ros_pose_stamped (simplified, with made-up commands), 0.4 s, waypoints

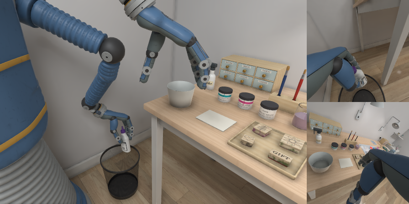R 688 74 970, 0 0 -100, 100 0 0, 154, tips 26 -17 196, 37 167 199, 7 168 200, -22 168 194. L 417 417 434, 26 -26 -93, -72 -69 -1, 34, tips 27 -41 198, 36 -102 200, 7 -100 199, -22 -96 194. Camera 679 -518 1186, -8 88 -46, 100 9 0
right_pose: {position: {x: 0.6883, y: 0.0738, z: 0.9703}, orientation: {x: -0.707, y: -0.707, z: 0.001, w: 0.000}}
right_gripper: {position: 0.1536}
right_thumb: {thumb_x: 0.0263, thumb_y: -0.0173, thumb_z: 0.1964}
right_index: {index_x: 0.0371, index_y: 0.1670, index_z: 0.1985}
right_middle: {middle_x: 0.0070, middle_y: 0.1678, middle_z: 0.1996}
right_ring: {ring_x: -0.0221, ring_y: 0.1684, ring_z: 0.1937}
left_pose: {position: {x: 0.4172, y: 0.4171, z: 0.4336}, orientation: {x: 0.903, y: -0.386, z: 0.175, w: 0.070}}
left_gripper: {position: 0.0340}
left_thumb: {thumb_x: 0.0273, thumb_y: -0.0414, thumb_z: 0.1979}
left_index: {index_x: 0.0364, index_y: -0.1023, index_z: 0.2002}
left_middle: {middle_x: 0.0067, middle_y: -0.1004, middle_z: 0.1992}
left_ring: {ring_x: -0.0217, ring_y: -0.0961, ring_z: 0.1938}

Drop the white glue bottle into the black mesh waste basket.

right_pose: {position: {x: 0.6883, y: 0.0740, z: 0.9702}, orientation: {x: -0.707, y: -0.707, z: 0.001, w: 0.000}}
left_pose: {position: {x: 0.3853, y: 0.4053, z: 0.3896}, orientation: {x: 0.904, y: -0.385, z: 0.171, w: 0.070}}
left_gripper: {position: 0.0192}
left_thumb: {thumb_x: 0.0288, thumb_y: -0.0561, thumb_z: 0.1947}
left_index: {index_x: 0.0361, index_y: -0.0929, index_z: 0.1978}
left_middle: {middle_x: 0.0070, middle_y: -0.0949, middle_z: 0.1972}
left_ring: {ring_x: -0.0217, ring_y: -0.0960, ring_z: 0.1938}
